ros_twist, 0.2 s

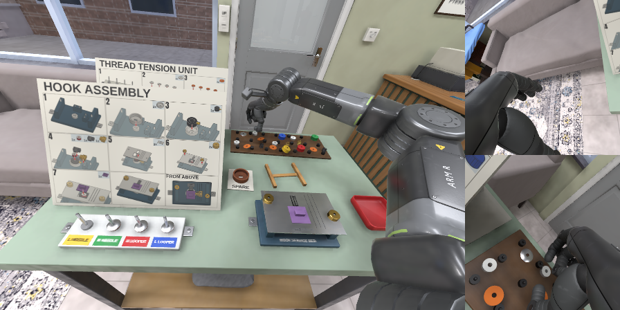R 613 -416 71, -1 0 -100, 99 -16 -1, 21, tips 16 22 106, 17 72 108, 6 43 74, -9 40 66, -21 39 60. L 419 369 312, 0 0 -100, -100 0 0, 96, tips 15 12 123, 21 -106 124, 4 -106 125, -13 -107 122, -28 -104 102. Base. Head -29 32. Camera 152 -44 416, 65 -41 -64, -48 -88 8

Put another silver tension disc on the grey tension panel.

right_twist: {linear: {x: 0.149, y: 0.002, z: -0.098}, angular: {x: -0.01, y: 0.01, z: -0.10}}
right_gripper: {position: 0.020}
right_thumb: {thumb_x: 0.000, thumb_y: 0.000, thumb_z: 0.000}
right_index: {index_x: 0.000, index_y: 0.000, index_z: 0.000}
right_middle: {middle_x: 0.000, middle_y: 0.000, middle_z: 0.000}
right_ring: {ring_x: 0.000, ring_y: 0.000, ring_z: 0.000}
right_little: {little_x: 0.000, little_y: 0.000, little_z: 0.000}
left_twist: {linear: {x: 0.000, y: 0.000, z: 0.000}, angular: {x: 0.00, y: 0.00, z: 0.00}}
left_gripper: {position: 0.096}
left_thumb: {thumb_x: 0.000, thumb_y: 0.000, thumb_z: 0.000}
left_index: {index_x: 0.000, index_y: 0.000, index_z: 0.000}
left_middle: {middle_x: 0.000, middle_y: 0.000, middle_z: 0.000}
left_ring: {ring_x: 0.000, ring_y: 0.000, ring_z: 0.000}
left_little: {little_x: 0.000, little_y: 0.000, little_z: 0.000}
cmd_vel: {linear: {x: 0.000, y: 0.000}, angular: {z: 0.00}}
head: {pan: 0.00, tilt: 0.00}
